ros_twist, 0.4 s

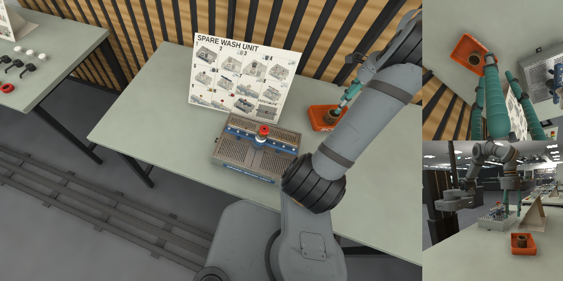R 621 -104 995, 1 0 -100, -96 -29 -1, 68. Base. Camera 2 192 1579, 46 17 -87, 35 -94 0

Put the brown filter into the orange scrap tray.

finished: true
